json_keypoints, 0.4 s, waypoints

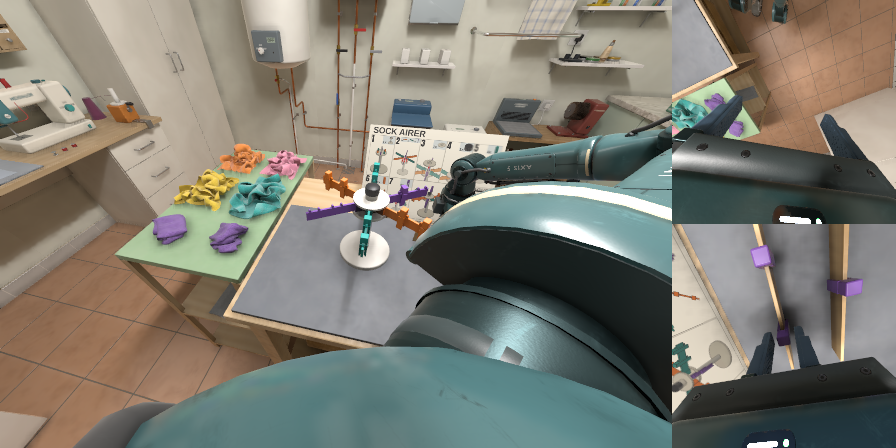R 227 -593 67, 0 0 -100, -59 81 0, 29. L 387 228 506, 0 0 -100, 0 100 0, 110. Base. Head -42 44. Camera 90 -55 544, 54 -48 -69, -67 -74 0
{"right": {"points": [227.4, -593.0, 186.9, 241.4, -613.0, 66.9, 212.6, -573.5, 66.9]}, "left": {"points": [386.9, 228.2, 626.3, 386.8, 293.2, 506.2, 386.9, 163.2, 506.3]}, "base": [0.0, 0.0, 0.000], "head": [-0.732, 0.768]}

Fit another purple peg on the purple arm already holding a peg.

{"right": {"points": [226.9, -593.4, 182.4, 241.3, -613.2, 62.4, 212.5, -573.6, 62.4]}, "left": {"points": [386.8, 228.3, 626.3, 386.7, 293.3, 506.3, 386.8, 163.3, 506.3]}, "base": [0.1, 0.1, 0.000], "head": [-0.729, 0.767]}
